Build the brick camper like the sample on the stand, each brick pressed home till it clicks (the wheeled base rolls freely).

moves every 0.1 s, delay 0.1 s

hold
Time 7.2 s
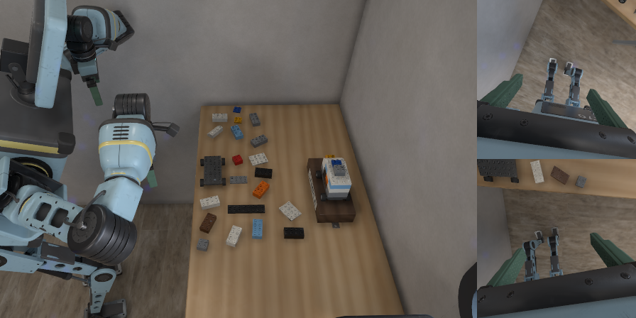C548 R438695416500600500531500405110e435654341 L389683486500600499532499405110e393665554

L500498501
L500498502
hold
hold
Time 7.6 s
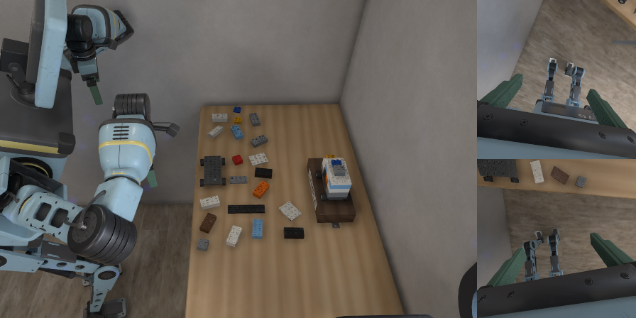C548 R438695416500600500531500405110e435654341 L389683486500600499532499405110e392664554

hold
B501499499
B503495496
B506490491
B510485487
B513481483
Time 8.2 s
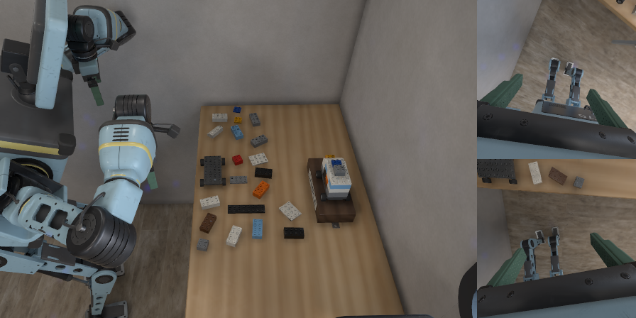C548 R439695414500600500530500405110e436654338 L391683485500600499531499405110e396664552

B516477479
B518473476
B520469473
B521467471
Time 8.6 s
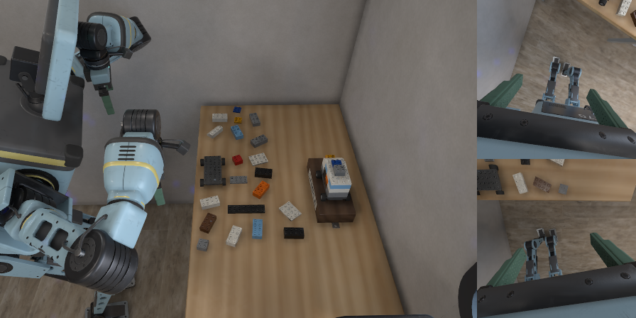C548 R447695400500600500524500403110e439654325 L403683473500600499525499403110e412664541

B523465469
B524463467
B524462467
B524462467
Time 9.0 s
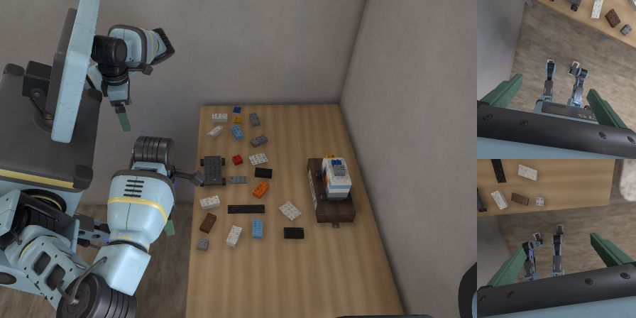C548 R457695378500600500515500401110e442654304 L421683455500600499516499401110e435664521

B524463467
B523464468
B522466470
B521469472
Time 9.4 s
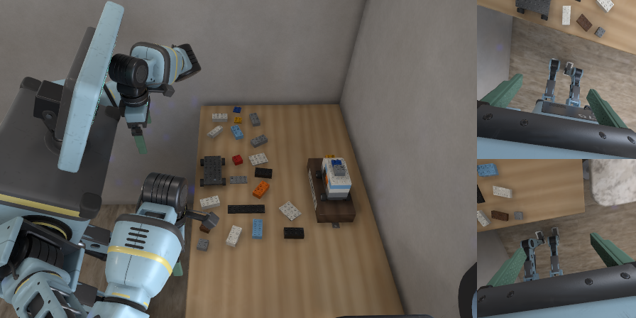C548 R466695352499600500505500400110e443654281 L437683433500600499506499400110e458664498

B519471474
B516475477
B514479481
B512483485
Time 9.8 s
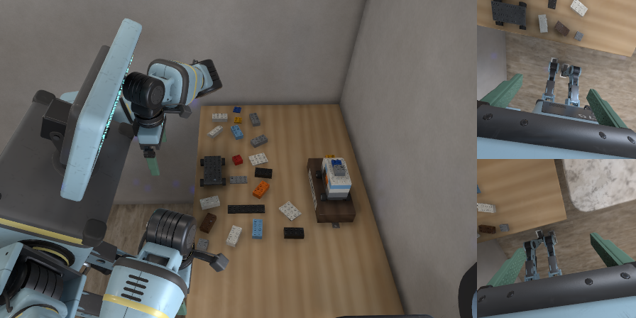C548 R471695332499600500497500400110e442654263 L448683415500600499498499400110e475664478

B509487489
B505492493
hold
hold
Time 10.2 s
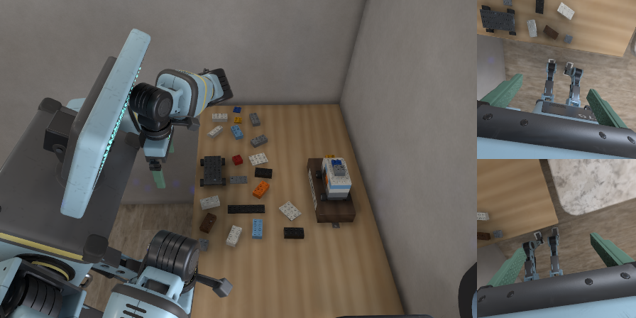C548 R472695323499600500493500400110e441654254 L453683406500600499494499400110e482664468

hold
hold
hold
hold
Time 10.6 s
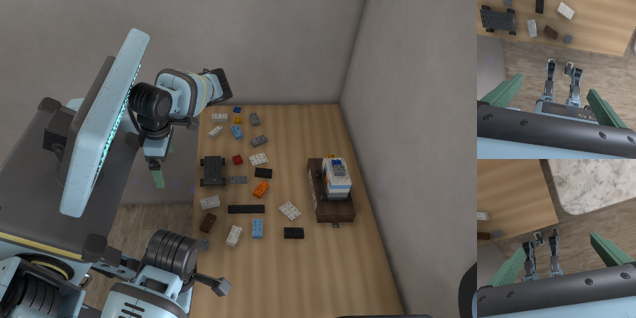C548 R472695323499600500493500400110e441654254 L453683407500600499494499400110e481664468

hold
hold
L507507512500498500460e492500523
L515515525500496500460e482501547
L521522538500495500460e471503561
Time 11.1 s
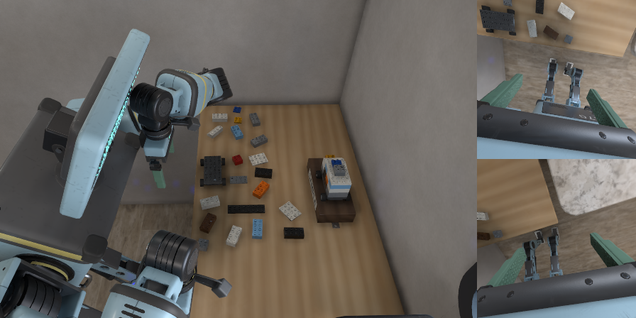C548 R472695323499600500493500400110e441654254 L454684408500600500495500400109e480664472

L525527544500494500460e460504569
L526529546500493500468e452503566
L527530546500493500500e453509554
L527531546500493500500e458520544
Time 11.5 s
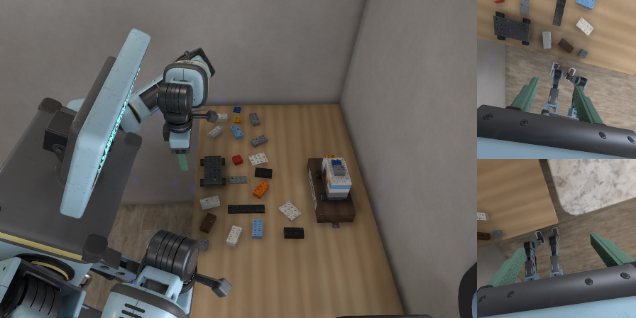C548 R472695323499600500493500400110e441654254 L464695426500600499504500400052e464666499

L527531546500493500500e462524535
L527532545500494500500
L526534544500494499500
L526535544500493499500
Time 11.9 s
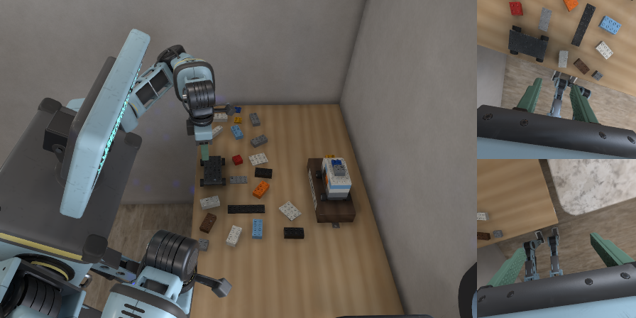C548 R472695323500600500493500400110e441654254 L476709447499600499514499401048e446675515

L526535543501493500500
L526537542501493500500
L526539541500493499500
L524542539500493499500
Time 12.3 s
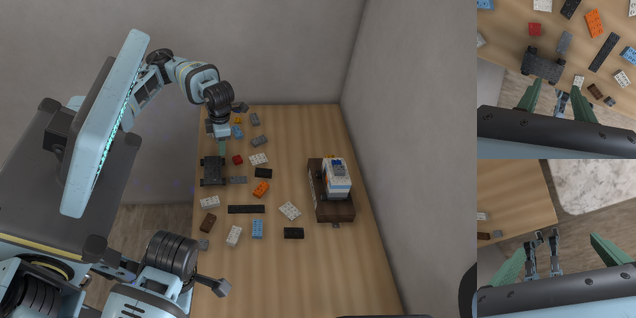C548 R472695323499600500493500400110e441654254 L487725466499600500524500403048e435682522

L523544536500493499500
L520545530500493499500
L516544523501493500500
L510537514501494500500
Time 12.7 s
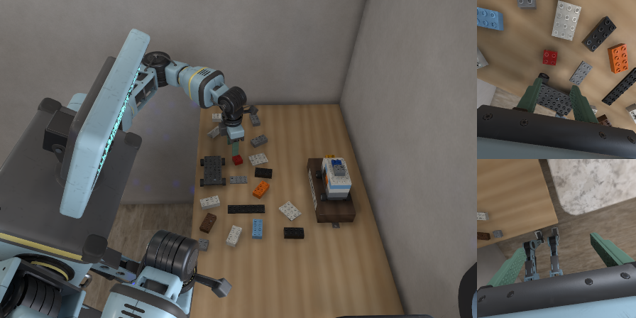C548 R472695323500600500493500400110e441654254 L496744482500600499533499406048e430686523

L505527506500496499500
L502514501500498499500
hold
L501500499
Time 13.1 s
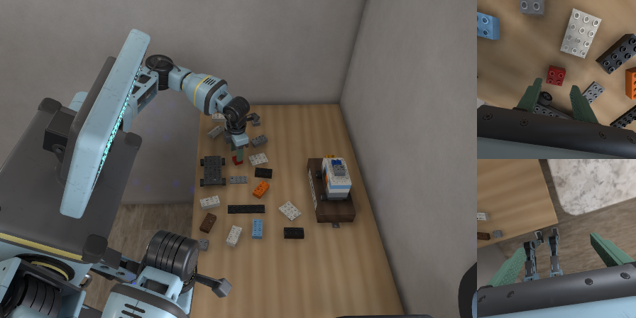C548 R472695323499600500493500400110e441654254 L498756486500600500539500408048e431689523

hold
hold
hold
L502507502
L503514504
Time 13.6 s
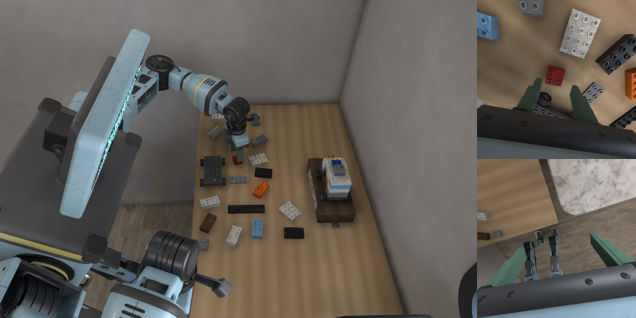C548 R472695323499600500493500400110e441654254 L498756486500600500539500408048e431689523

L502518504
L501517502
L500512501
L500506500500500500460
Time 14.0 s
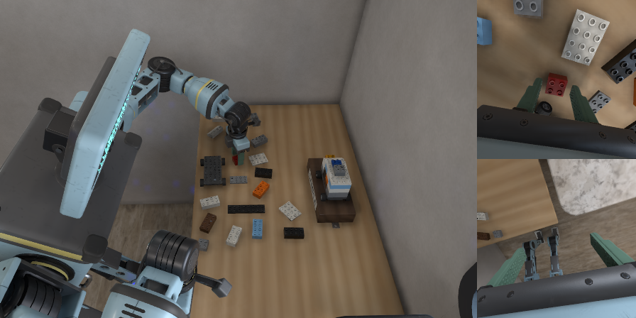C548 R472695323499600500493500400110e441654254 L499763487500600500539500408048e432690522

L500502500500500500460
L500500500500500500460
L500500500500500500469
L500498500
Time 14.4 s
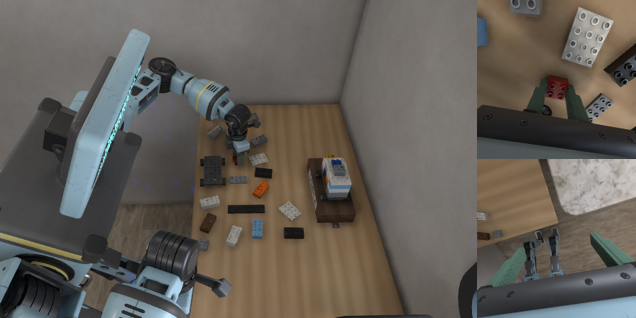C548 R472695323499600500493500400110e441654254 L499765488500600500539500408031e433691522

L500492500
L501485497500498500500
L505480485500489500500e509494497
L510478470500479500500
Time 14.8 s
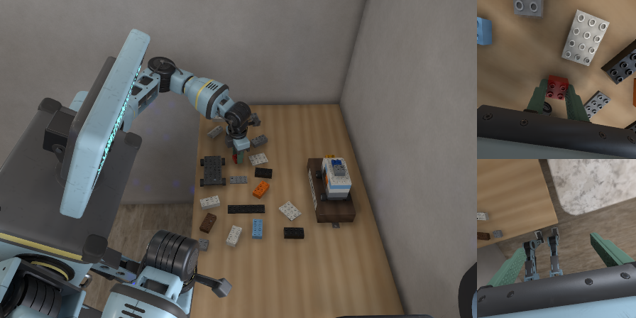C548 R472695323499600500493500400110e441654254 L499761487500600500540500408031e432690522

L515482458500474500500
L517490451500472501500
L519494448500472501500
L519497447500472500500
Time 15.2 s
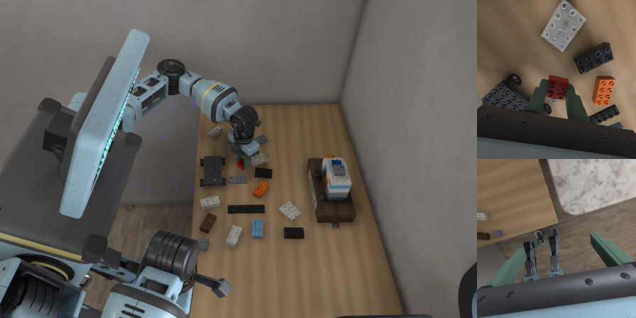C548 R472695323499600500493500400110e441654254 L505754470500600500570500429031e444690517

L519500447500471499500
L518502448500471500500
L517505452500472500500e533505467
L515509457500473500500
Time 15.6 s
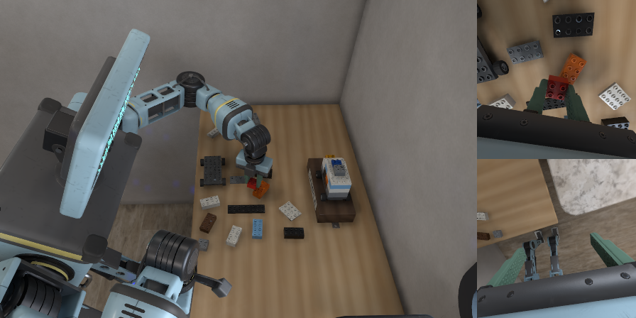C548 R472695323499600500493500400110e441654254 L514754447500600500593500465031e461694504

L511511469500476500500
L507512481500481500500
L503508491500489499500
hold
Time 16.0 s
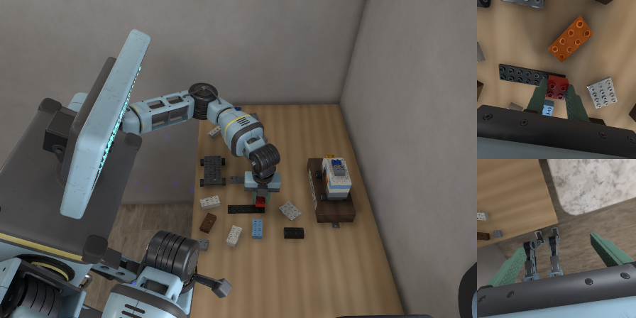C548 R472695323499600500493500400110e441654254 L519758433499600500600501499031e470697493

hold
hold
hold
L500506500500501500500
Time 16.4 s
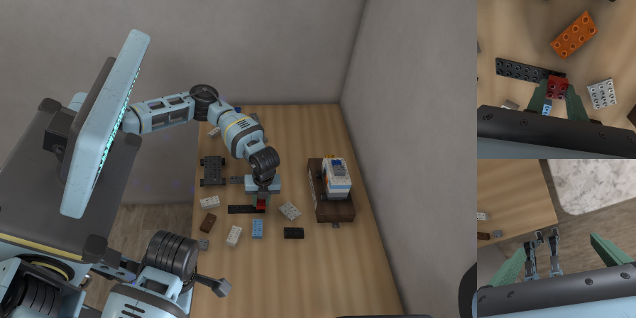C548 R472695323499600500493500400110e441654254 L519759432500600500600500502031e470697492

L500511500500502500500
L499511501
L499507501
L500506500
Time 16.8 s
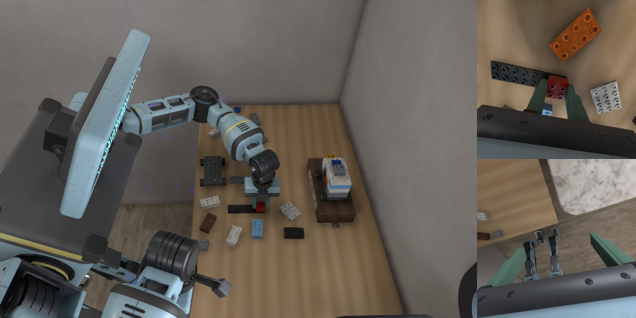C548 R472695323499600500493500400110e441654254 L519762432500600500600500501031e470699492

L500509500500500501500
L499512500
L499513500500500501500
L499514500
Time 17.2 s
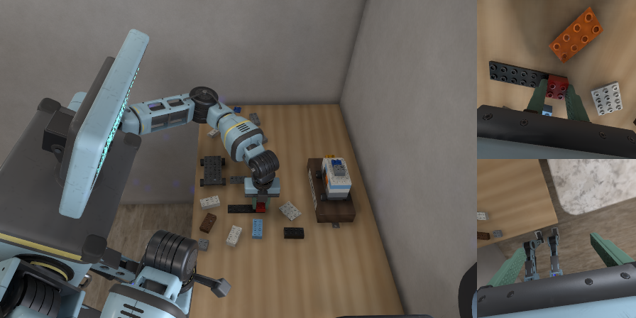C548 R472695323500600500493500400110e441654254 L519763432501600500600499501031e470699492

hold
hold
L499515500
L499516500500500502500
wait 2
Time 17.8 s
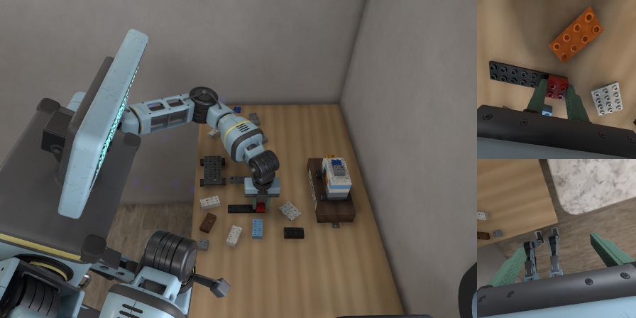C548 R471695323500600500493500400110e441654254 L519763432500600500600500501031e470700492

L499509500500500501500
L500502500500500500514
L500501500
hold
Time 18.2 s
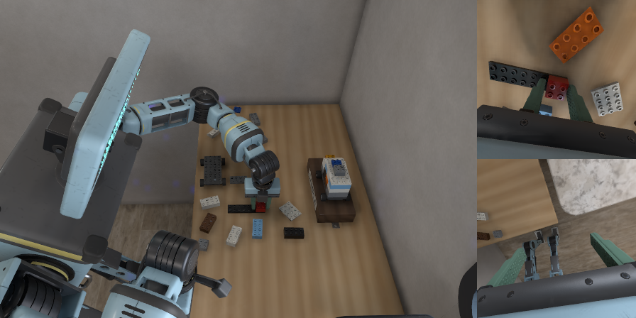C548 R472695323499600500493500400110e441654254 L519764432500600500600500501044e470700492

hold
L500497500
L500489500
L500482504
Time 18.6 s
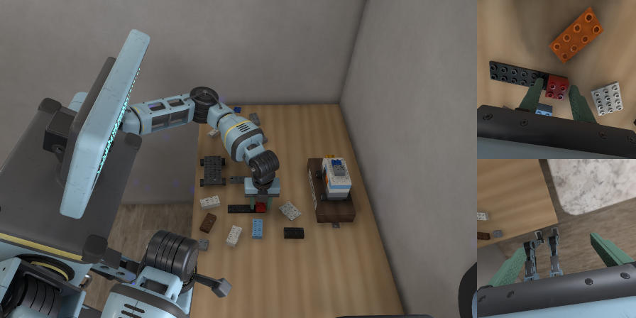C548 R472695323500600500493500400110e441654254 L519763433500600500600500501045e470700492

L496484523500501500500
L492490544
L490494557500501500500
L490497562500502500500e466488535
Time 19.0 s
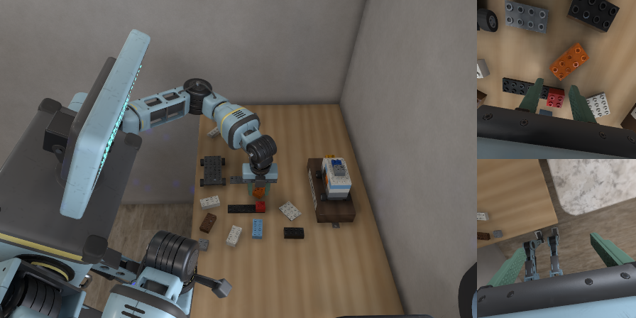C548 R472695323499600500493500400110e441654254 L516757445500600500600500500045e465696499

L490499564
L489498564500501500492
L489499564500501500500
L490500564500502500500
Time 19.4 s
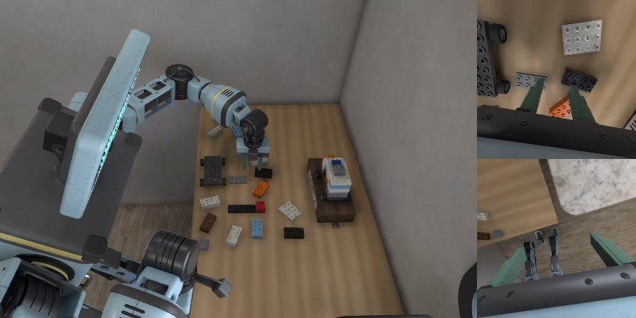C548 R472695323499600500493500400110e441654254 L512756473500600500600500497037e449692514

L490500564
L489500564500501500500
L489500564500501500500
L490501563500502500493
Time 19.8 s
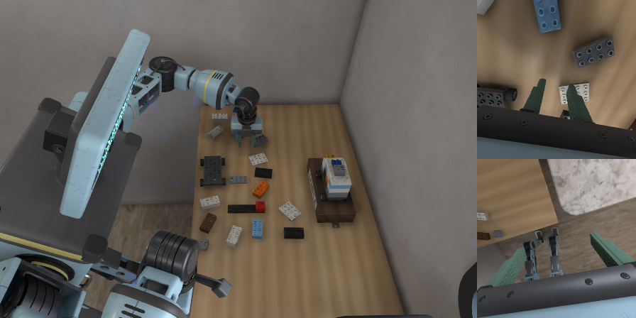C548 R472695323499600500493500400110e441654254 L507756502500600500600500495037e434689521

L490501563
L490502563500501500500
L491502560500502500500
L491503554
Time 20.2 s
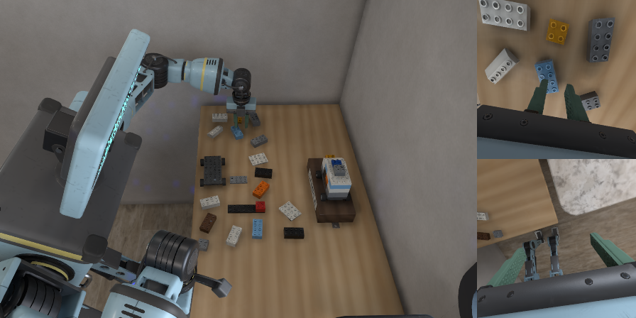C548 R472695323500600500493500400110e441654254 L502756529500600499600500493030e427688524

L493504541501501500500
L496504528501501499500
L498503514
hold
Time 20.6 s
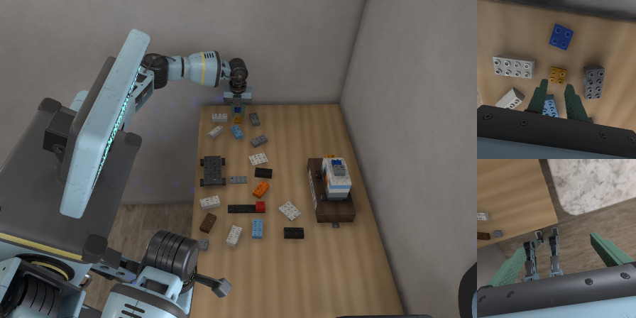C548 R472695323499600500493500400110e441654254 L499758546500600500600500491030e426688524

hold
hold
L501506500
L502512501500501501500
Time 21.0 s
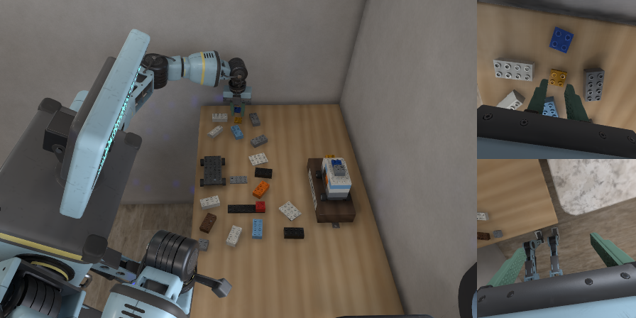C548 R472695323499600500493500400110e441654254 L499758546500600500600500491030e426688524

L501516501
L501516500500500500500e503500498
L500511500
L501505500500500500471
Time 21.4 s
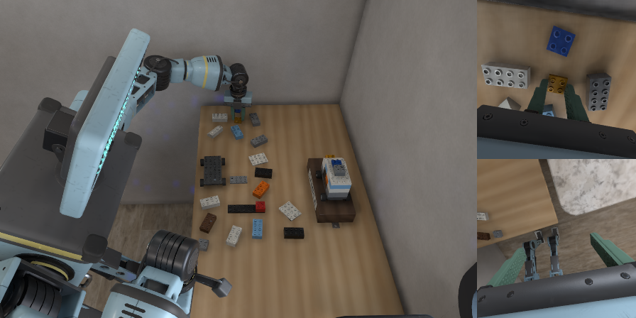C548 R472695323500600500493500400110e441654254 L500764546500600500600500491030e429690523

L499503500500500500500
L500501500
hold
hold
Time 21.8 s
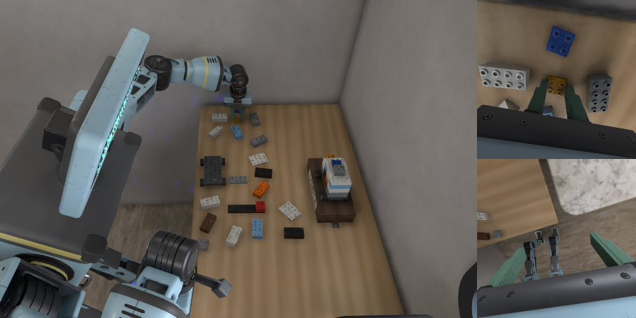C548 R472695323499600500493500400110e441654254 L500765546500600500600500491030e429689523

hold
L500500500
L500493500
L500485498
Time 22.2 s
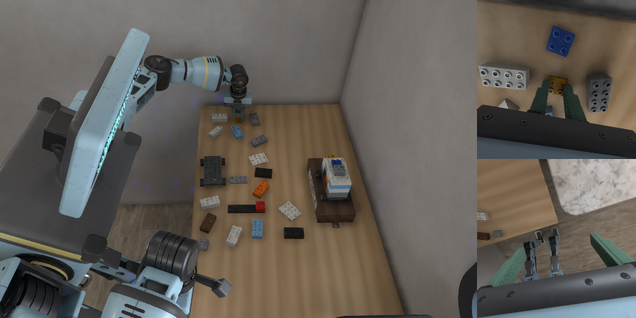C548 R472695323499600500493500400110e441654254 L500765546500600500600500490025e429690523

L502476485
L505471470500499500500
L506476456
L508484446500499501500
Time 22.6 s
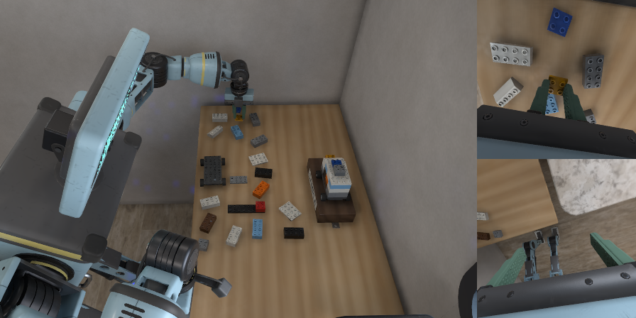C548 R472695323499600500493500400110e441654254 L501754537500600500600500492025e426687524

L509491442500498501500
L510494441
L509496441499499500500
L509497441500499500500e520502493
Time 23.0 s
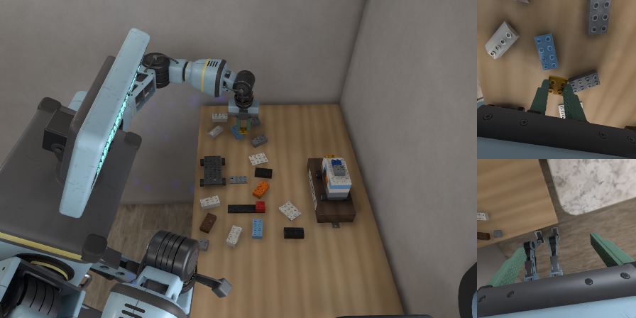C548 R472695323499600500493500400110e441654254 L505750512500600500600500494025e429687523

L510499442500498500500e523503491
L510500441e528503488
L509502441499498501500
L509501442
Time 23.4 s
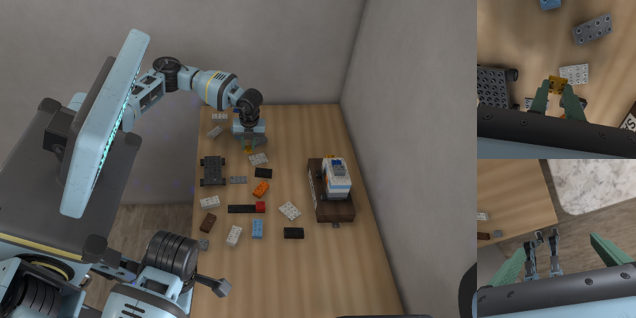C548 R472695323499600500493500400110e441654254 L510750486500600500600500496025e439688520

L509502442500499500500
L510503441500498500500
L510504441
L510505442500499500500
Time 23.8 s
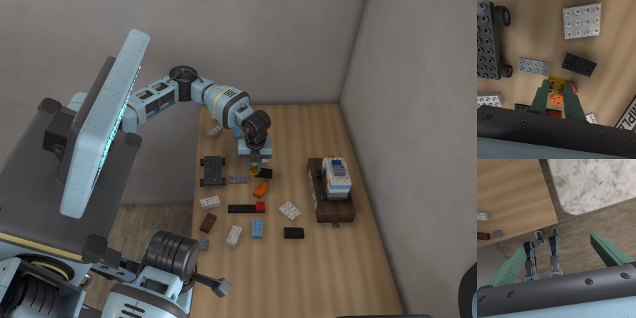C548 R472695323500600500493500400110e441654254 L514751460500600500600500499025e453692511

L509506445500499500500
L508506451500498500500e527504470
L506506463
L504505474
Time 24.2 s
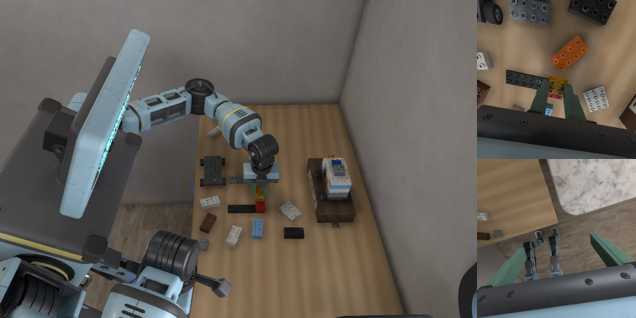C548 R472695323499600500493500400110e441654254 L518753437499600500600501501025e467695497

L502504487
L501501496
hold
hold
L500505500
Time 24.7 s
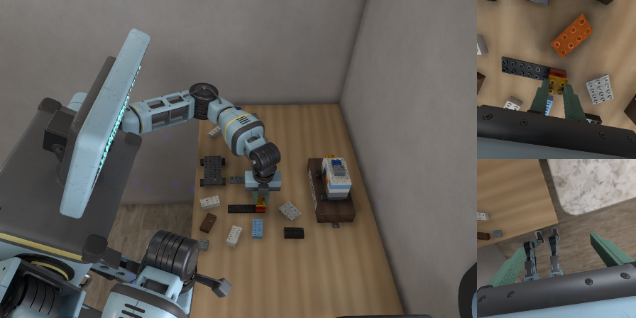C548 R472695323499600500493500400110e441654254 L519755432500600500600500501025e471696492

L501510500500499500500
L501510501
L500507501
L499507501
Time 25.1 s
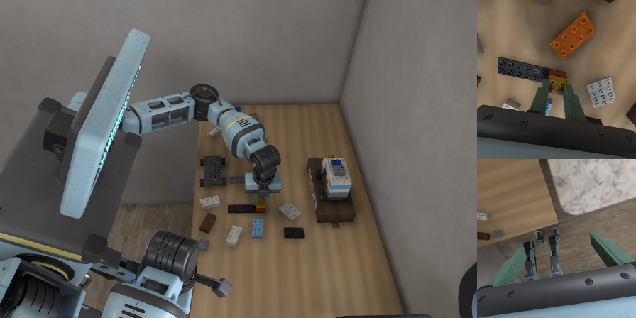C548 R472695323499600500493500400110e441654254 L519758432500600500600500502025e470697492

L499510501
L499513501
L499513500
L499514501500500502500
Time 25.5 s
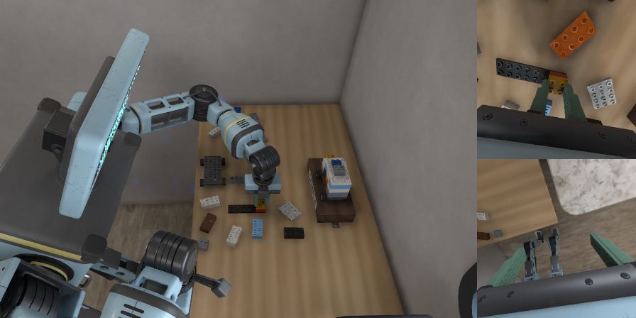C548 R472695323500600500493500400110e441654254 L519759432500600500600500502025e470698492

hold
hold
L498516501
L498517501
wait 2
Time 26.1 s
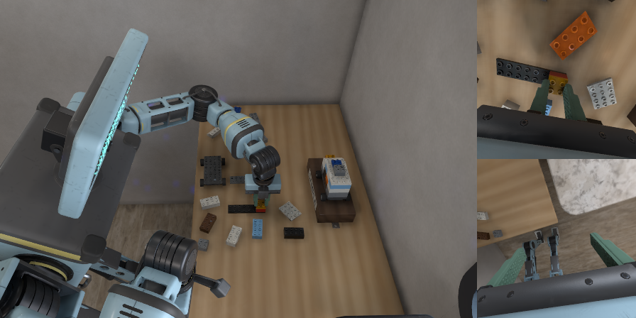C548 R471695323500600500493500400110e441654254 L519759432500600500600500502025e470698492

L499509501501500501500
L499502501500500500513
L500501500
L500501500
hold
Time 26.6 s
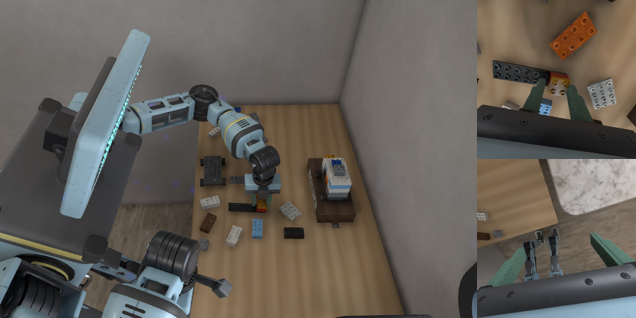C548 R472695323499600500493500400110e441654254 L519759433500600499600500502038e470698492

L500499500
L500495500
L500489500500502500500
L498489500500511500500
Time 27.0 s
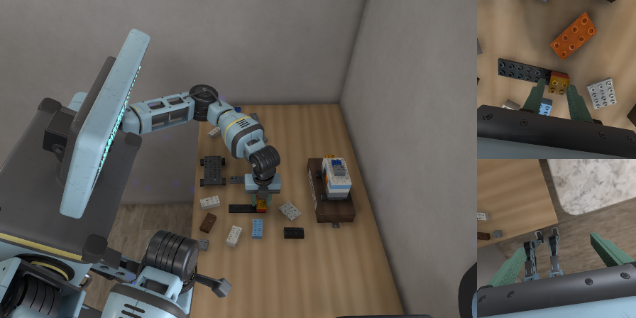C548 R472695323499600500493500400110e441654254 L519758432500600500600500502038e470697492

L495491500500521500500
L492494500500526500500
L490496500500527500500
L489497500500528500500
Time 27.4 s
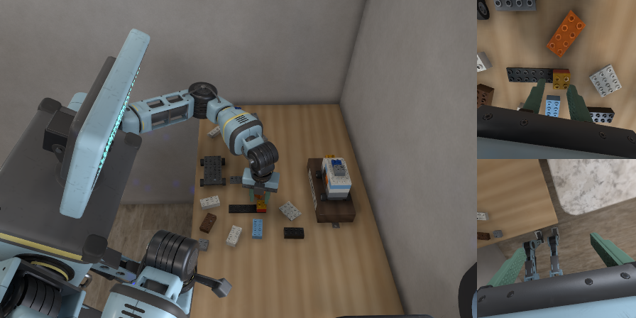C548 R472695323499600500493500400110e441654254 L517754433500600500597500475038e470696494

L489498500500528500500e497494505
L489499500500527500500
L489499500500527500500
L489499500500527500500
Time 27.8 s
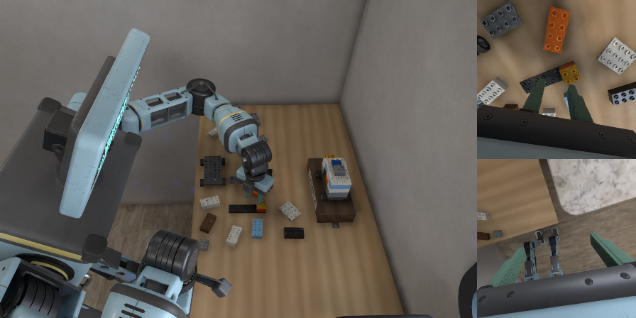C548 R472695323499600500493500400110e441654254 L512753432500600500578500438038e468694496

L489499500500527500492
L489500500500527500500
L489501500500527500500
L490502500500528500500
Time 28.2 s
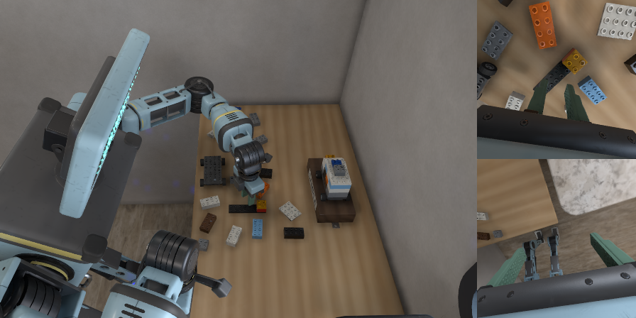C548 R472695323499600500493500400110e441654254 L507752432500600500547500412030e466694498

L491502500500527500500
L493502500500522501500
L496503500500517501500
L498502500500510500500
